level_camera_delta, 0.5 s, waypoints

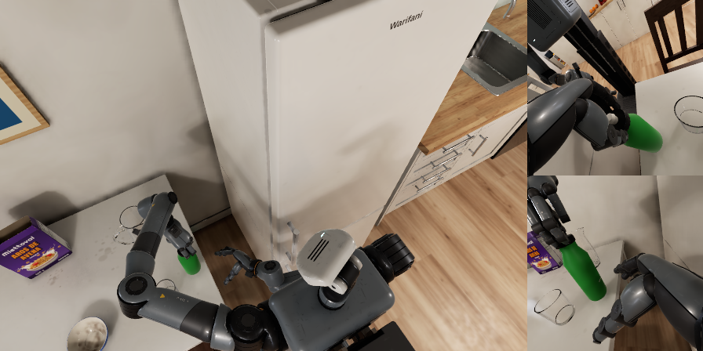R -209 1344 431, -81 54 -24, -29 -1 96, 96, tips 17 -13 122, 29 106 123, 6 107 124, -18 107 121. L -345 1235 464, 0 100 -2, -80 1 60, 38, tips 17 -19 124, 26 -73 124, 6 -74 125, -14 -43 56. Camera 2217, -3 84 54, 100 4 0

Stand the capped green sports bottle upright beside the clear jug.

R500500500t500500500i500500500m500500500r500500500 L470499554500429501485t504471492i499515497m500515495r500500500
